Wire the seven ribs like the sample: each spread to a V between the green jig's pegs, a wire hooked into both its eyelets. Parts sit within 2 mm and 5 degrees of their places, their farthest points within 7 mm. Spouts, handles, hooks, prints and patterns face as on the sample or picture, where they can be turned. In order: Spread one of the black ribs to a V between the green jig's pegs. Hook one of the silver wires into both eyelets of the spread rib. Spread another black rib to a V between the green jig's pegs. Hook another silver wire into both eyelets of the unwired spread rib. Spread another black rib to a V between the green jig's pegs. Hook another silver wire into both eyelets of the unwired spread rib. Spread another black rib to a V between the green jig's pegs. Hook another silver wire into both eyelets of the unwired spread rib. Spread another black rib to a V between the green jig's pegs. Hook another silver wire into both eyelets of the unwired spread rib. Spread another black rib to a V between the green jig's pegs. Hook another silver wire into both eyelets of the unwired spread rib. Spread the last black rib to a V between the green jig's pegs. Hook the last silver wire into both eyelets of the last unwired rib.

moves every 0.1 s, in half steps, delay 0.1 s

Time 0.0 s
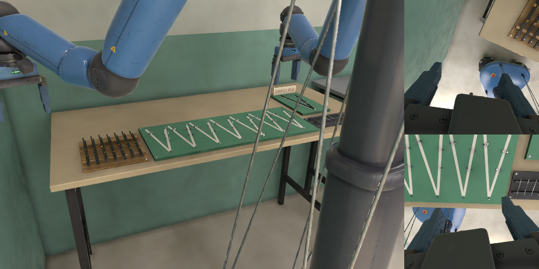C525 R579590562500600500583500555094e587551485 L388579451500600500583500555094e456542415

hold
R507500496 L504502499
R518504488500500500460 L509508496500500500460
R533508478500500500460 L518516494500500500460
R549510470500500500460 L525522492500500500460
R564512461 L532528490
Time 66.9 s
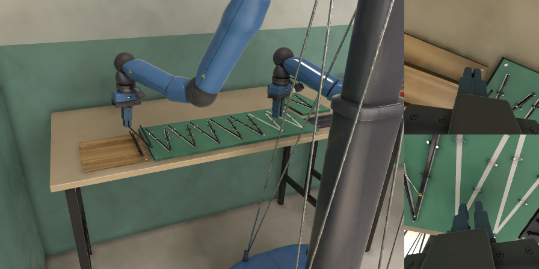C525 R577626563500600500569500573013e634588512 L433626542494600499584506554003e501579497

R554500514501510498500 L596500539499504502500
R553500514501510498500 L596500539499504502500
R553500514500510500500 L595500538499504502500
R554498514500510500500 L595500538500504500500
R554500514501510498500 L596500539500504500500
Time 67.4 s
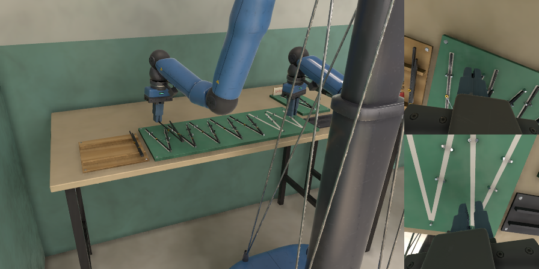C525 R592626567500600500576501566013e639588506 L460626553491600497586509550003e516584495

R553500514501510498500 L596500539499504502500
R553500514500510500500 L594500540499504502500
R554500514500510500500 L595500538500504500500
R554500514501510498500 L596500539500504500500
R553498514501510498500 L596500541499504502500
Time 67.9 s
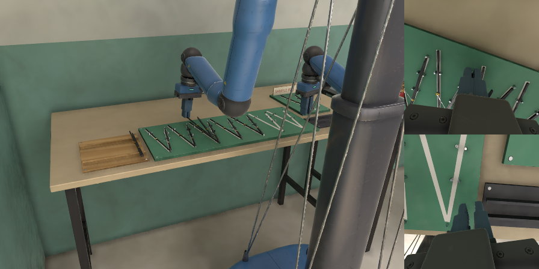C525 R608626572499600500582501557013e639587500 L490626565489599497588511547003e526586495

R553498514500510500500 L594500540499504502500
R554500514500510500500 L594498540500504500500
R554500514501510498500 L596500539500504500500
R553500514501510498500 L596500539499504502500
R553500514500510500500 L594498540499504502500
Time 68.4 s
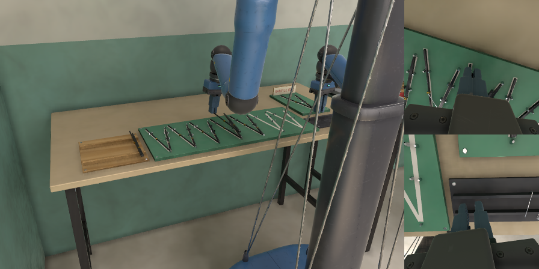C525 R622626575500600500587500550013e637587499 L514626575487599497589513543003e531585499

R554500516500510500500 L595498538500504500500
R554500516501510498500 L596500539500504500500
R553502514501510498500 L596502541499504502500
R553504514501510498500 L594502540499504502500
R547506511500508500500 L583502534500504500500
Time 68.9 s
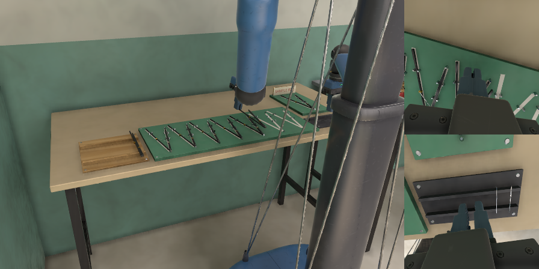C525 R638627580500600500592500540013e634588503 L543626587484599496590516540003e541579512

R537506510500506500500 L567504528500504500500
R525506507501506498500 L547504518
R518504505 L530502511
L515500506
hold
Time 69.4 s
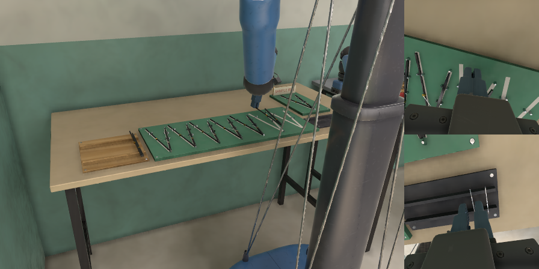C525 R647628582500600500594500535013e633588505 L558627593483598497591517538003e546576518

hold
hold
R500504500 L499508497
R500510500 L500516496
R500512500 L501518496
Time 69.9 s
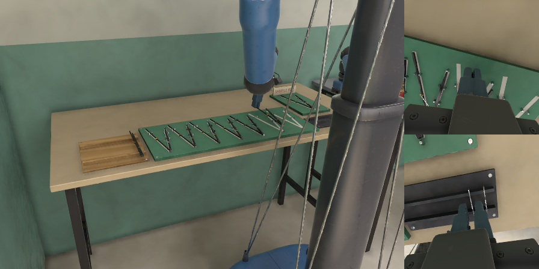C525 R647629582500600500594500535013e633588505 L558628593483599497591517538003e546576518

R500512500 L499516497502500501500
R500510500 L490508494502494501500
R498508499 L480500490502486501500
R498508499 L473496487504482501500
R500506500 L472496485503482499500
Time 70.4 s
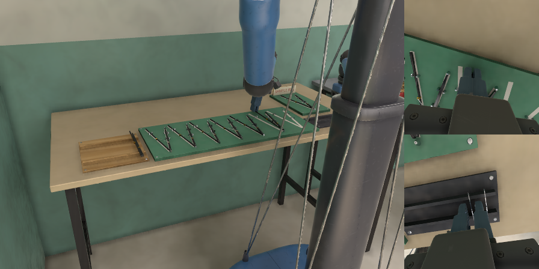C525 R646632582500600500594500535013e633588505 L555631591483598497588517544003e544578515

R500504500 L481506488502488488500
R500502500 L493516497505496476500
R500502500 L497516501505500476500
L498512499504500484500
L500504500503500493500
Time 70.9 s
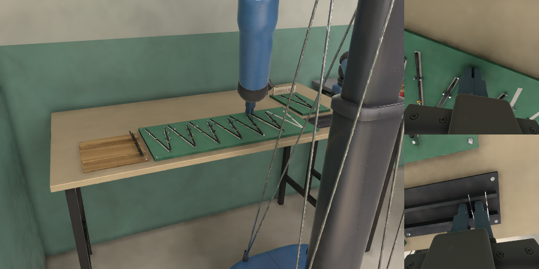C525 R646633582500600500594500535013e633588505 L552633589496600499586503551003e540580511

hold
hold
R500500500500500500487 L501500498500500500510
hold
hold
hold
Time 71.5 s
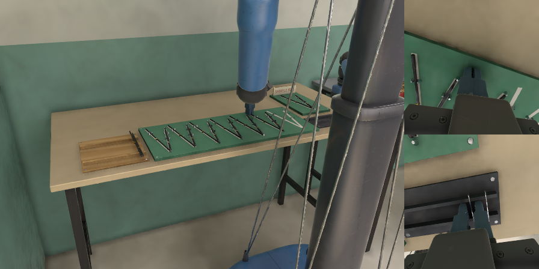C525 R646633582500600500594500535013e633588505 L552634589500600501586500551008e539581510

hold
hold
hold
hold
R500498500 L500498500
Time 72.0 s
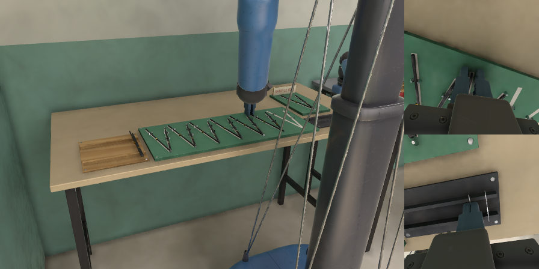C525 R646633582500600500594500535000e633588505 L552634589500600501586500551013e539581510

R498490499 L498488499
R496480499 L494478498
R489474496500496500500 L479472492
R477474493500494500500 L463472484
R463478490500492500500 L443476476500502500500
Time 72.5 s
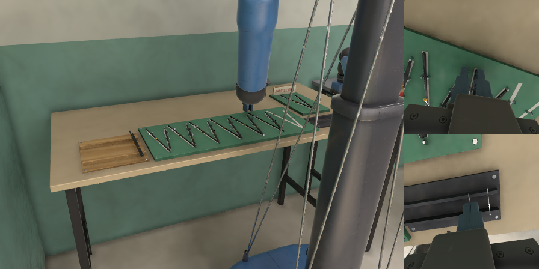C525 R645629582500600500593500537000e633588505 L548629588500600501586500551013e539581509

R451486488499488502500 L426484470500504500500
R445494488499486502500 L415492465499504502500
R441496486500486500500 L409498463499504502500
R439498485500486500500 L405500462500504500500
R439500485500486500500 L405500462500504500500
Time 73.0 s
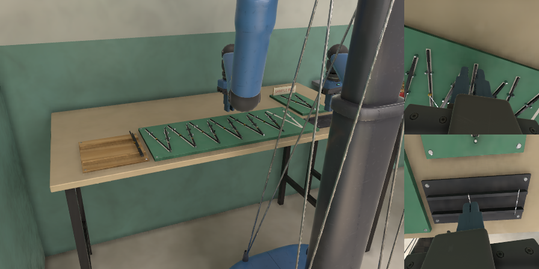C525 R628626578500600500587500549000e635588501 L523626578500600501588499547013e531584500

R439500485499486502500 L405500462499504502500
R439500485499486502500 L405500462499504502500
R439500485500486500500 L405500462
R439500485500486500500 L405500462497504501500
R439500485499486502500 L405498462
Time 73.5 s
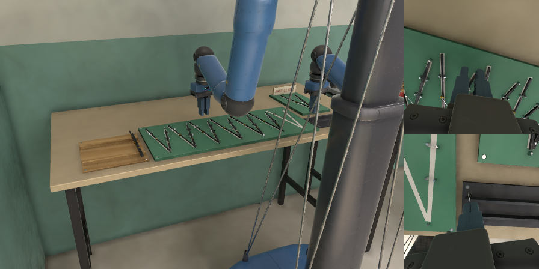C525 R613626574501600500580499559000e638587501 L500626568500600501589500545013e527586495

R439500485499486502500 L405498462500504500500
R441500486499484502500 L407500462
R441500486499484502500 L407500464499504502500
R439498485500486500500 L405500464499504502500
R439498485500486500500 L405500462499504502500
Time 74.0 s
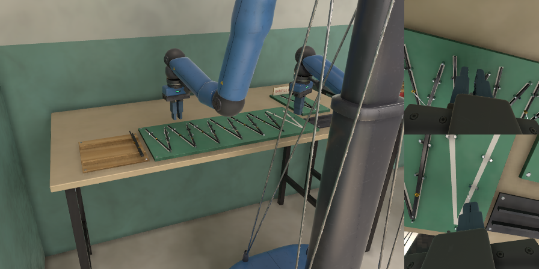C525 R596626570500600500571500571000e639588505 L473626558500600500591500541013e520585494

R439500485499486502500 L405500462499504502500
R439500485499486502500 L405498462500504500500
R439502485500486500500 L405500462500504500500
R441506486500486500500 L409502463
R447510486499488502500 L420502467499502502500
